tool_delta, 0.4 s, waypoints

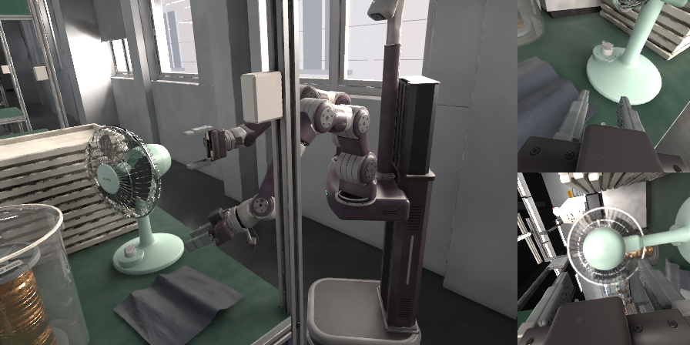R -231 293 1030, -75 0 -67, 0 100 0, 94. L -205 483 810, -90 44 8, 9 0 100, 42. Camera 563, -2 34 94, 100 6 0

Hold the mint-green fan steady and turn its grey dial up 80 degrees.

R503502570501500500500 L552498650499501501500
